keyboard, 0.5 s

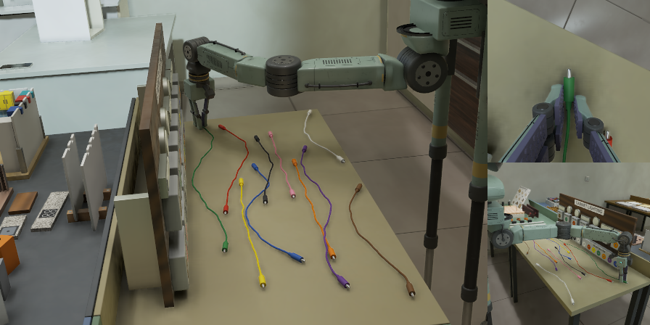R -186 703 1918, -6 99 11, 87 0 50, 11. Base. Camera 723, -3 41 91, 100 7 0

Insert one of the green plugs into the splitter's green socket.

> d7 r47 s47 q11 x11
